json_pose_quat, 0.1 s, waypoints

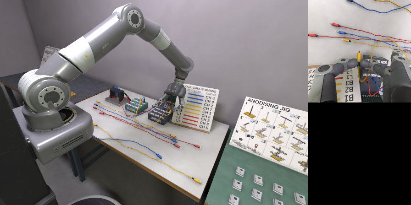R 641 -134 151, -22 7 -97, -20 97 12, 5, tips 0 -17 158, 30 102 174, 0 11 160, -30 95 176. Camera -100 -551 667, 70 52 -49, 61 -79 4
{"arm": {"position": [0.641, -0.134, 0.151], "rotation": [0.104, 0.108, -0.987, -0.049], "gripper": 0.005, "thumb": [0.000, -0.017, 0.158], "index": [0.030, 0.102, 0.174], "middle": [0.000, 0.011, 0.160], "ring": [-0.030, 0.095, 0.176]}}

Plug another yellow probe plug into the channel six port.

{"arm": {"position": [0.703, -0.073, 0.147], "rotation": [-0.159, -0.128, -0.978, -0.029], "gripper": 0.000, "thumb": [0.000, -0.004, 0.151], "index": [0.030, 0.107, 0.171], "middle": [0.000, -0.010, 0.147]}}
